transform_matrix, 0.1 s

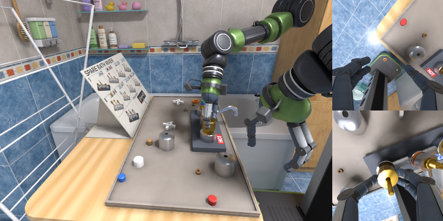R 490 87 104, -4 -10 -99, -25 -96 11, 35, tips 0 -28 145, 12 25 146, -12 25 146. L 380 295 143, 0 0 -100, 61 -79 0, 74, tips 0 46 145, 12 -45 146, -12 -45 147. Base. Camera 567 650 406, 11 -90 -43, -99 -11 -3
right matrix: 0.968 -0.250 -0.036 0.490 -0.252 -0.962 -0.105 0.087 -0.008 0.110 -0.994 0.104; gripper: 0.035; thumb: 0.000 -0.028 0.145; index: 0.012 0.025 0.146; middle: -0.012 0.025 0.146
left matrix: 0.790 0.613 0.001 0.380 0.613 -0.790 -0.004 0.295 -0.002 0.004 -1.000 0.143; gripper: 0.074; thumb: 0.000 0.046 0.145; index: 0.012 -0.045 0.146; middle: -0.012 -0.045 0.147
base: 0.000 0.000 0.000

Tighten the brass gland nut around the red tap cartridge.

right matrix: 0.693 -0.717 -0.070 0.491 -0.721 -0.691 -0.061 0.087 -0.005 0.093 -0.996 0.104; gripper: 0.021; thumb: 0.000 -0.003 0.136; index: 0.012 0.007 0.140; middle: -0.012 0.007 0.140
left matrix: 0.790 0.613 0.001 0.380 0.613 -0.790 -0.003 0.295 -0.001 0.003 -1.000 0.143; middle: -0.012 -0.046 0.146
